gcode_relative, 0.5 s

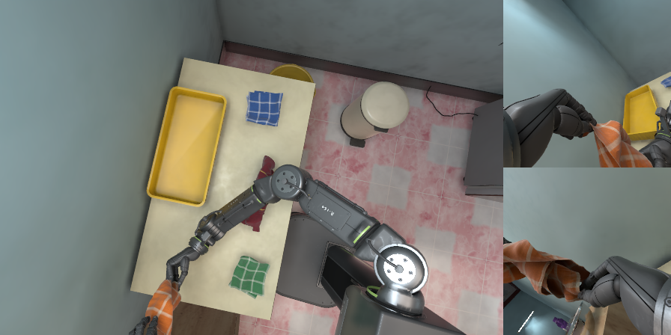R 550 41 194, -26 89 37, 96 28 0, 0, tips 14 36 104, 18 42 105, 4 40 106, -11 38 102, -23 40 92. L 545 48 378, 29 -41 -87, -50 71 -50, 0, tips 9 -38 104, 18 -41 105, 4 -44 107, -11 -39 102, -23 -40 91. Base. Camera 418 -282 995, 2 -7 -100, -96 -27 0

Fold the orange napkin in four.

T1 G91 G1 X0.4 Y-1.8 Z2.3
